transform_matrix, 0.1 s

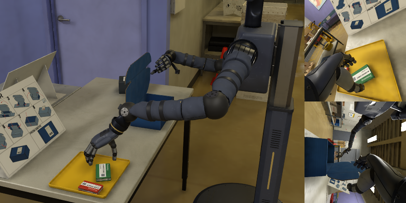R 544 -150 946, 49 80 -34, -67 60 44, 60, tips 15 9 124, 21 84 125, 4 84 125, -13 86 122, -28 87 109. L 514 590 830, 0 0 -100, -89 -46 0, 72, tips 15 -3 124, 21 -90 125, 4 -90 125, -13 -91 122, -28 -92 108. Base. Camera -48 1661 1572, 30 -87 -39, -95 -32 1
right matrix: -0.556 -0.668 0.494 0.544 -0.010 0.600 0.800 -0.150 -0.831 0.440 -0.340 0.946; gripper: 0.060; thumb: 0.015 0.009 0.124; index: 0.021 0.084 0.125; middle: 0.004 0.084 0.125; ring: -0.013 0.086 0.122; little: -0.028 0.087 0.109
left matrix: 0.458 -0.889 -0.003 0.514 -0.889 -0.458 -0.003 0.590 0.002 0.004 -1.000 0.830; gripper: 0.072; thumb: 0.015 -0.003 0.124; index: 0.021 -0.090 0.125; middle: 0.004 -0.090 0.125; ring: -0.013 -0.091 0.122; little: -0.028 -0.092 0.108
base: 0.000 0.000 0.000

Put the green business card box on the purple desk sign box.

right matrix: -0.557 -0.668 0.494 0.544 -0.010 0.600 0.800 -0.149 -0.831 0.440 -0.341 0.946
left matrix: 0.459 -0.888 -0.002 0.514 -0.888 -0.459 -0.003 0.591 0.001 0.003 -1.000 0.794; thumb: 0.015 -0.002 0.124; little: -0.028 -0.093 0.108
